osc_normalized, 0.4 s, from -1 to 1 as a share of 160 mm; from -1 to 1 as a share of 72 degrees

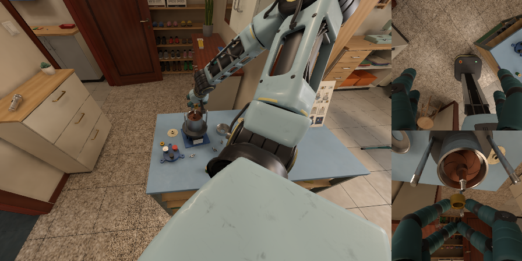R 401 -530 264, 41 -37 -83, 67 74 0, 17, tips 19 -15 130, 19 18 131, -19 7 128, -19 -6 128. L 440 182 560, 0 0 -100, 0 -100 0, 112, tips 19 66 131, 19 -66 131, -19 -66 131, -19 66 131. Base. Head -57 50. Camera 95 -65 698, 35 -54 -76, -83 -55 0

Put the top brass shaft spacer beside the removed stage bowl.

[-0.139, -0.454, -0.314, 0.000, -0.002, 0.061, 0.96, 0.000, 0.000, 0.000, 0.000, 0.000, 0.000, 0.000, 0.000, 0.000, 0.000, 0.000, 0.000, 0.000, -0.001, 0.000, 0.000, 0.000, 0.000, -1.00, 0.000, 0.000, 0.000, 0.000, 0.000, 0.000, 0.000, 0.000, 0.000, 0.000, 0.000, 0.000, 0.000, 0.000, 0.000, 0.000, 0.000]
